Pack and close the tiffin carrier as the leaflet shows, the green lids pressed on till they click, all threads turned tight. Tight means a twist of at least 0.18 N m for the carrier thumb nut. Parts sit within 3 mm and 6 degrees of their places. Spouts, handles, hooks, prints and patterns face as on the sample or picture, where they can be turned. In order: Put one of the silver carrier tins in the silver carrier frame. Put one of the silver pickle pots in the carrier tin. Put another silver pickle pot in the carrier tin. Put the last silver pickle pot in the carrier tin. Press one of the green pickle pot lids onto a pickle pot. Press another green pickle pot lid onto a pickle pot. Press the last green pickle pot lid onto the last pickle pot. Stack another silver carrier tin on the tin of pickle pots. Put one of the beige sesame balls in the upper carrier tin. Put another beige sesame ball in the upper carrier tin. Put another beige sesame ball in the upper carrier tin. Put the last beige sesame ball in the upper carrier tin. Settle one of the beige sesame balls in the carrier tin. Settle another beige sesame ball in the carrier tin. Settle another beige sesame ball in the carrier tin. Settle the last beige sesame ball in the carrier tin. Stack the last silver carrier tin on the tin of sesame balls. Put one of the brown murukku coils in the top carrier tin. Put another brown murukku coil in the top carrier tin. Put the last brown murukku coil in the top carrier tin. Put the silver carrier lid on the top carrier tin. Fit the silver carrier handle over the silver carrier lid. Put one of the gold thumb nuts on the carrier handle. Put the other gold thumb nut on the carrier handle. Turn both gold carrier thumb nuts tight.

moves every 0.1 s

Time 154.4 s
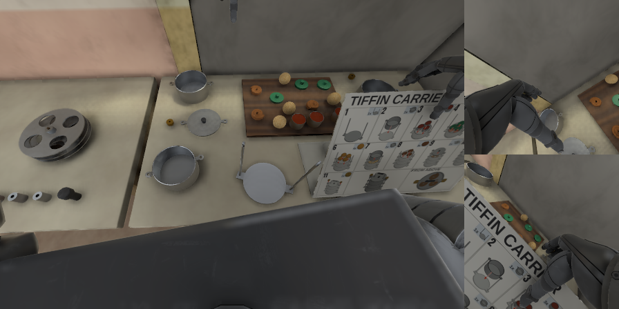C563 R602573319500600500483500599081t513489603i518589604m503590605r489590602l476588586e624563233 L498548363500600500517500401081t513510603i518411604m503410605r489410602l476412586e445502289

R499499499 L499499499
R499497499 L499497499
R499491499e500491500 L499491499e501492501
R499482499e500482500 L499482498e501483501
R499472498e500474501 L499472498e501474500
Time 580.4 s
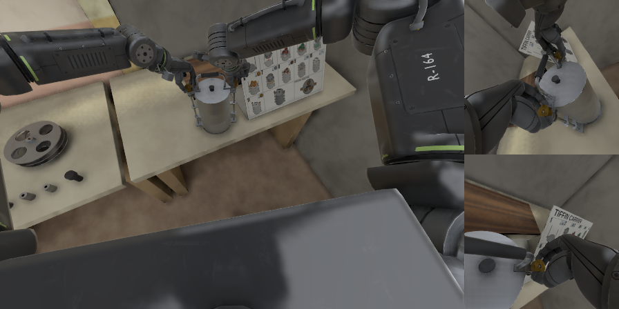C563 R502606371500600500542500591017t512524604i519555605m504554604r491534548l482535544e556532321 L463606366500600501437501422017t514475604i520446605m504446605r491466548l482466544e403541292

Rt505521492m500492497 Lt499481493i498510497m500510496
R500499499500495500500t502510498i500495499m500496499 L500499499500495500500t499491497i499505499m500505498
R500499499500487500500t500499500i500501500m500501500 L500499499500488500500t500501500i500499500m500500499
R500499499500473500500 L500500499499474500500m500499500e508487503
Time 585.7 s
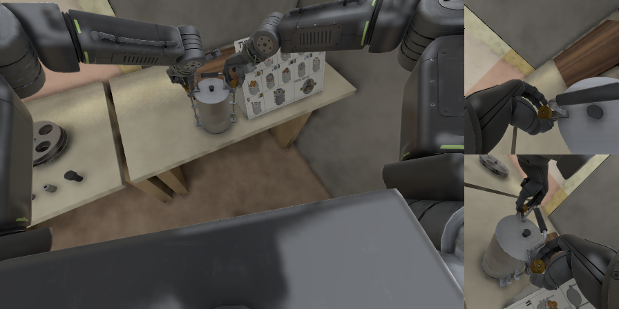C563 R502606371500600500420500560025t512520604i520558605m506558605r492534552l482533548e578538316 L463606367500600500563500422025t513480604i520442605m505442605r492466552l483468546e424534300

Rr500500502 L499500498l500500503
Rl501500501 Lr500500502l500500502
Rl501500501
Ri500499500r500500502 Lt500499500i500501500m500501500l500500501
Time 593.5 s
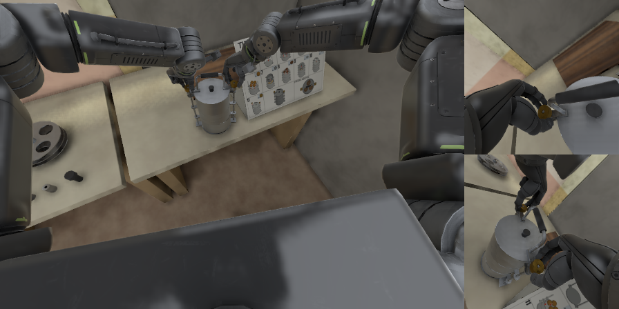C563 R501606372500600500420500561024t512521604i520557605m505558605r491535550l482535545e578538316 L463606366500600500562500422025t513479604i520442605m505442605r491464549l481466544e423534300

Rr500500503l500499503
Rr500500503 Lr500500501l501500501
Rl500500501 Lt499501500r500500501l501500501
Rl500500501 Lr500500502l501500501
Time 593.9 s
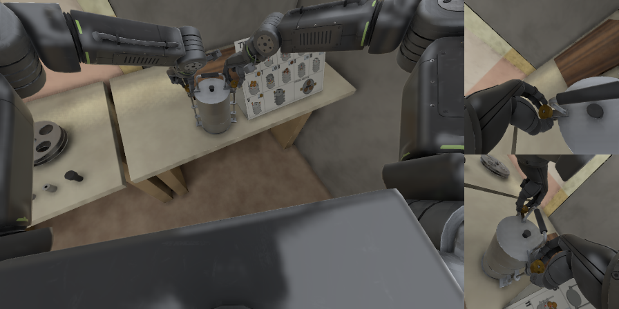C563 R502606371500600500420500560025t512521605i520558605m505559605r492534554l482533548e578538317 L463606366500600500563500423025t513479604i520442605m505442605r491464551l482467547e424534301

Rr500500501 Ll500500501
R499500498r500500501l500500501 L499500499r500501501l500500501
R499501498
Rl501500501
Rr500499501 L499500499m500500501r500501501l500500501
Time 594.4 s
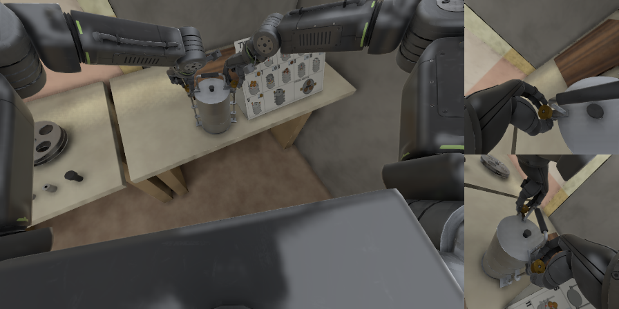C563 R501607371500600500420500560025t512521605i520558605m505559605r492534555l482533549e578538317 L463606366500600500563500422025t513480604i520442605m505442605r491465552l482467548e424534301

Lr500501502
Rl500499501 Lr500501502l500500501
Ll501500501
Rt500501500i500501500 Li500501500m500501500r500500502l501500502
R500499499500501500500t500506500i500496500m500495500 Lt500496501i500506500m500506500r500500501
R500498499500502500500 L500499499500502500500l500500501
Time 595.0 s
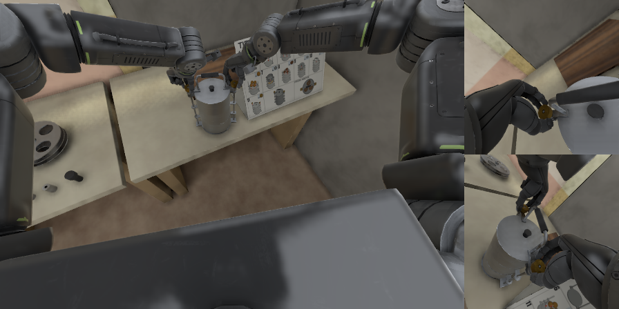C563 R502607371500600500420500560022t512522605i520557605m505557605r492533556l482532550e578538317 L462607366500600500563500422022t513478605i520444606m505444606r491466555l482467550e424535301

R500498499500506500500t500501500 L500499499500506500500t500496500
R499498499500512500500m501500500 L500499499500513500500t500496499i499503499m500503499e493497497
R499499498500526499500t501511497i499497499m500496498r500500499l501500499e493493501 L500499499500526500500t501487496i498507498m500507497r500500498l500500498
R500499498500542499500t502520494i498494498m500493497r500500497l501500498 L500499499500542500500t502480493i498510496m499510495l501500498
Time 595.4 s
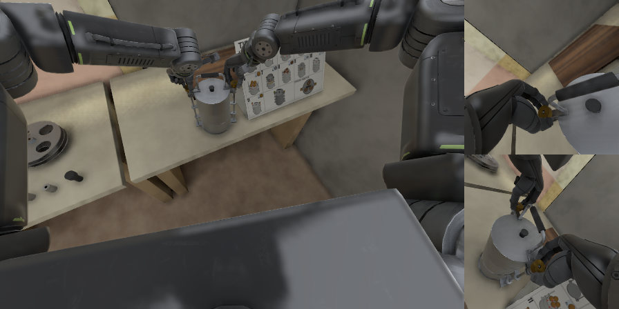C563 R502607371500600499430501572019t511523605i520555605m505555605r492533555l482532550e577536316 L463606367500600500550500413019t513477605i520446605m505445606r491466555l482467549e422534300

R500499498500556500500t503526491i498491497m499490496 L499499498500556500500t502478492i498510496m499511495r500500497e462501484
R499498499501567500500t504523492i498490497l501500498 L499499498500566499500t501481493i499509497m500510496l501499498
R498498500502572500500i499489497m500489496r500500498l501500498 L499499498500571499500t501479492i499510497m500511495r500500498l501500498e462508482
R499498500502571500500t505521493m500489496r500500498e450497511 L499499498501570499500t500480493r500500498
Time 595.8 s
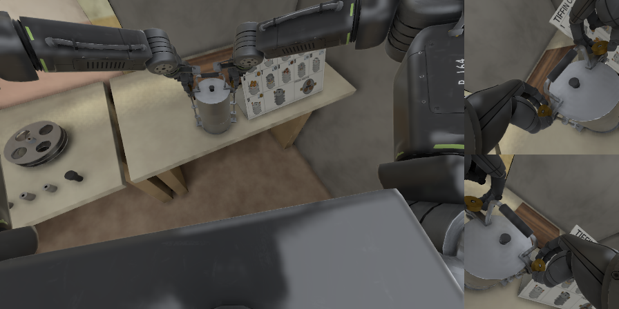C563 R502607371500600498490502599017t510525604i520555605m505555605r492533552l483533547e571534319 L463607366499600498485498401017t514475604i520446605m505445605r492466552l483467547e410534295

R499498500502566499500t505521492r500500498l500500498e444495509 L499498499502566499500r500500498l500500498
R500498499502550499500 L499498500503549498500t499481493r500500498l500500498
R499498499502531499500i498491497m499491496r500500498l500500498 L499498500503530498500
Lr500499498l500500498
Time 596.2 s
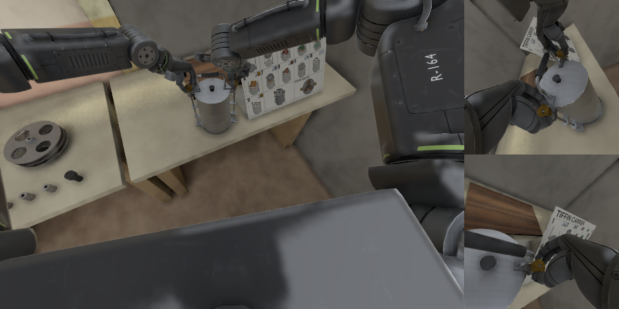C563 R502606371500600500539500592017t510525604i520555605m505554605r492533550l482533545e558533321 L463607366500600500439500420017t514475604i520446605m505445605r492466550l482467545e404540292

R500498499
Rt506522492r500501498l500501499 L501498499500502500500
Lt499480493r500499498l500499499
hold
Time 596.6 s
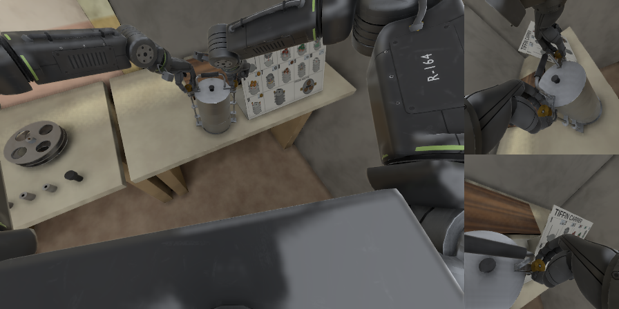C563 R502606371500600500542500591017t511525604i520555605m504554605r492534548l482533544e556533321 L463606367500600501437501422017t514475604i520447605m505445605r492465548l482466543e404541292

Lt498485495i498508497m500509496
Rt505519494i499491498m500492497r500501499l500501499 L500499499t498489496i499506498m500507497r500499499
R500498499500494500500t502508498i500496499m500497499 L500499499500494500500t499495499i500502499m500503499r500499500
R500499499500486500500t500499500i500501500m500501500r500499500l500500501e509496498 L500499499500485500500t501500500i501500500m500499500r500500501
R500499499500471500500t500499500m500501500r500499501l500499501 L500499498499471500500t500501500i500499500e509485503
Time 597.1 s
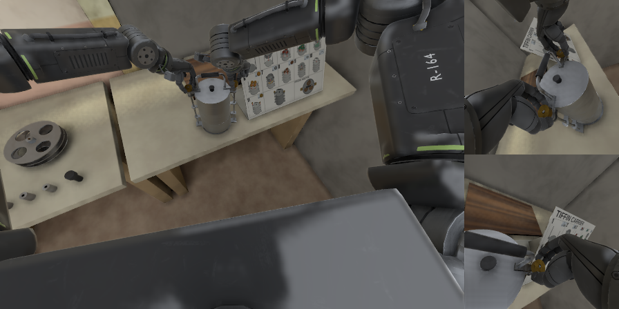C563 R502606371500600500535500594020t511523605i520556605m504555605r492534548l482534544e557533321 L463607367500600500443500418020t514478604i521446605m505444605r492464548l482466543e404540292

R500499499500457500500t500499500i500502500m500502500 L500499498499457500500t500501500i500498500m500498500r500501500
R500499499499445500500t500499500i500502500m500502500 L500500498500445500500t500501500i499497500m500498500
R501499498499435500500t500499500i500502500m500502500e543504492 L500499500501435500500t500502500m500498500
R501499498500430500500i499500500 L500498501502430500500i499499500
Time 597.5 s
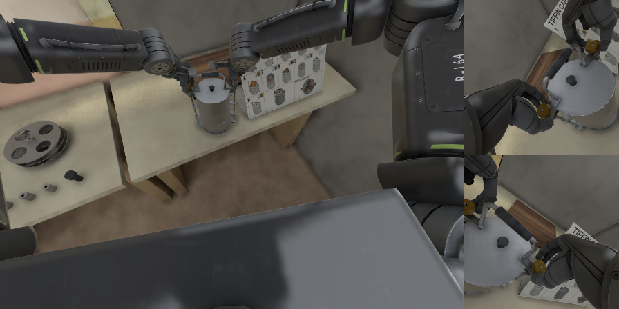C563 R501606371501600498480502598024t511521605i520558605m504558605r492534549l482533544e568532319 L463607366500600498495498400024t514479604i520442605m505442606r492465548l482466543e409535294

R502499499500430501500t499499499i500499500 L501498501502430500500
R501499500501434502500t500498500i500499500r500500501l500500501 L501498500502433500500r500500501l500500501e548499520
R500498501502450503500 L501498499501449501500r500502502
Rt500499500r500500501 L500498498r500501505l500501504
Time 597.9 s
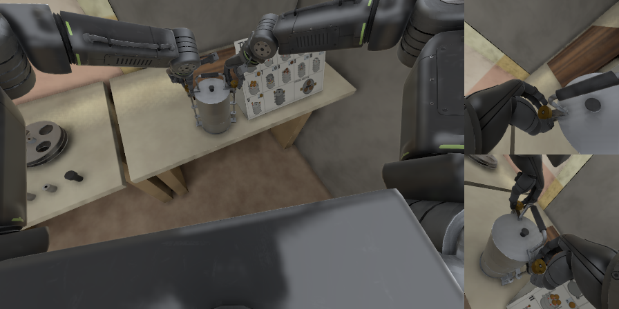C563 R501607371501600499425502566026t511519605i520557605m504558605r492534549l482533545e576536317 L462606367501600500557500418026t513480604i520442605m505441606r492466549l482466544e421534299

Rt501500500i500501500m501500500r500500502l501500501 L500499497500485501500
Rl500500502
Rr500501504l500500503 Lt499500500r500500502l501501502
Rt501501500r500500504 Lr500500502l501501502
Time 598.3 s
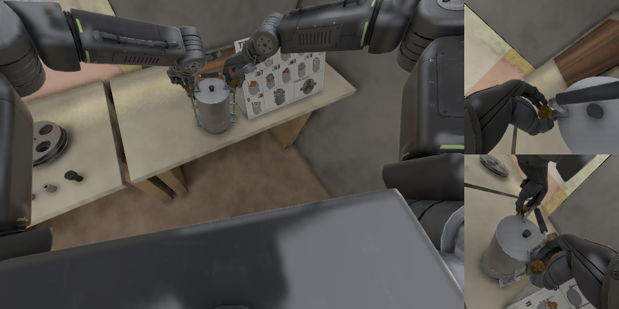C563 R501606372500600500420500560026t512519605i520558605m505558605r492534552l482533547e578538317 L463606367500600500563500422026t513480604i520442605m505441606r492466553l482467548e424534301

Rr500501503
Rt501503500i500499500m500498500r500500502l501499502 Lt500499500i500502500m501502500r500500502l500500502
Rt500506500i500496500m500495500 L499499499500501500500t500495500i500505500m501506500
R499499498500501500500t500503500 L499499499500502500500
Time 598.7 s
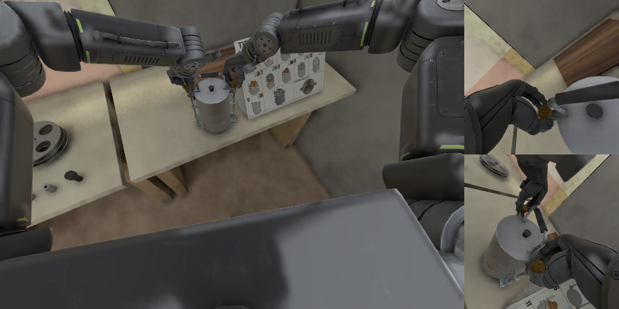C563 R501606371500600500420500560022t512521605i520556605m505555605r492534555l482532550e578538317 L463606367500600500563500422022t513478604i520444605m506444606r492466555l482468550e424534301

R499499498500507500500t500500499i500496500m500496500l500500501 L499499499500507500500i500504500m500505500
R499499498500514500500t501506499i500499500m500499499 L499499498500514500500t500495499i499503499m499503498
R499500497499529499500t502515496i499496499m500495498r500500498l500501499e493493501 L499499498500529500500t501486496i499507498m499507497r500500498l500499498
R499499498500544499500t503523493i499493497m500492496l501500498 L499499498500545500500t502478492i498510496m499510495l501500498e468499487
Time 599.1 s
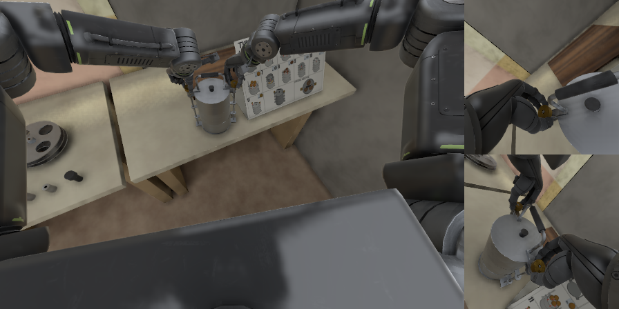C563 R501606371500600499432501573019t512523604i520555605m505555605r492534554l482533550e577536316 L462606366500600500548500412019t513477604i520446605m505446605r492466554l482467549e421533299

R499499498500559499500t503523492i499491497m500490496r500500497 L499499498500559499500t502478492i498511496r500500497
R498498499502568500500i499490497m499488495l501500498 L499499498500568499500t501478492i498512496m500511495l501500498e460502481
R499498500502572500500m499487495r499500498l500500498 L499499498500571499500m500510496r500500498
R499498500503570500500i498490497r499500498l500500498e450496510 L500499499501569499500r500500498l500500498
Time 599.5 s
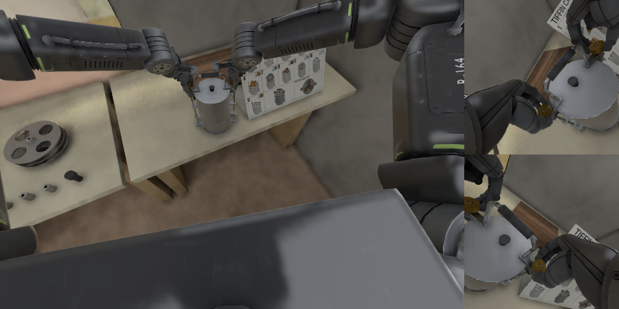C563 R501606371500600498493502600017t512524604i520554605m505555605r492534552l483533547e570534319 L463607366499600498482498402017t513475604i520445605m505446605r492466552l483467547e410533294

R500498499502564500500r500500498l500500498e446494508 L500498499502563499500i498513496r500500498l500500498
R500498499502547499500 L500498499503546498500
Rt504522492r500500498l500500498 Lt501480493m500511496r500500498l500500498
hold
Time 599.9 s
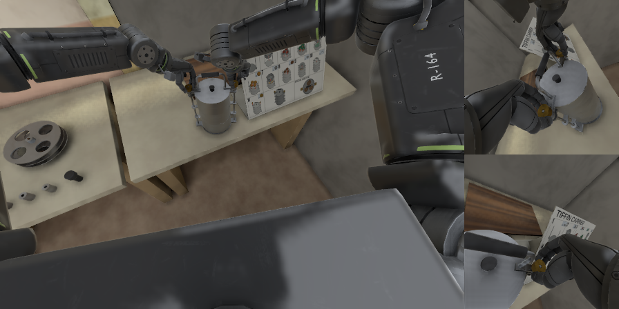C563 R502606371500600500539500592017t511524604i520553605m505555605r492534550l482533545e558532320 L463606366500600500439500421017t513475604i519445605m504446605r492467550l482467545e404540292

Lt500483495i499512497m500509497r500499498l500499499
Rr500501498l500501499 Lt499485495i499511497m501508497l500499499
Rt503515496i499494499m500491497 Lt499485495i499510497m501507497
Li499509497r499499499l500499499
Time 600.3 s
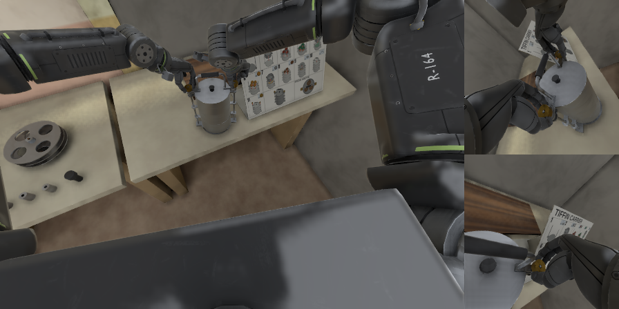C563 R501606371500600500542500591018t512524604i520554605m505555605r492534548l482534544e556532320 L463606366500600500438500422018t513476604i520446606m506446605r492466548l482466543e404540292

Ri499494498r500501499l500501499 Lt499486496
hold
R500498499 Lt500485495r500499499l500499500
Rt503514496i499495499m500492497r499501500l500501500 L501498498
Rt503515495i499495498
Rm500492496
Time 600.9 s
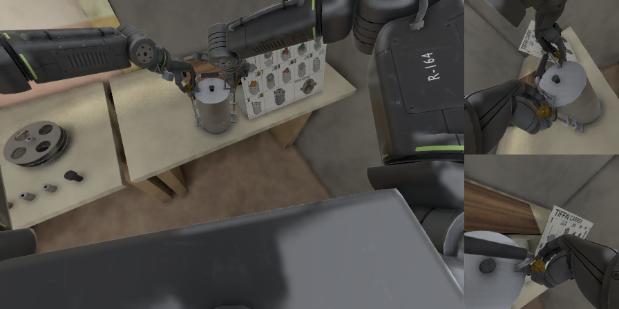C563 R501606371500600500541500591018t512523604i520554605m505555605r491536547l481535543e556532320 L463606366500600500438500422018t512477604i520446605m506446605r492464547l482465543e404540292

Rt504516495i499494498m500491496
Rt504519494i499493498m500490495
Rt504521493i499491497m500489495
Rt504522492
R500497499500496500500t502511497i499496499m500494498 L500498498500496500500t501492498i499504499m500504499
R500497499500489500500t500499500i500501500m499500500 L500499498500489500500t501500500i500499500m500501500
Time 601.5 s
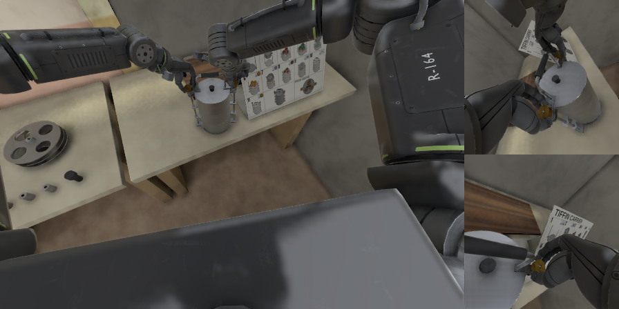C563 R502606371500600500541500591018t512524604i520553605m506554605r491536547l481535543e556532320 L463606366500600500438500422018t512477604i520446605m506446605r492464547l482465543e404540292

R500498499500476500500m500501500 L500499498500476500500t500501500m500499500e508487503
R500498499500461500500t500499500i500502500m500502500 L501499498500461501500t500501500i500498500m500498500e513484505
R501499498500449500500t500499500i500503500m500502500e537500494 L501499498500449500500t500502500i500498500
R501500498500438501500m500502500 L501499499500438500500i500498500m500499499
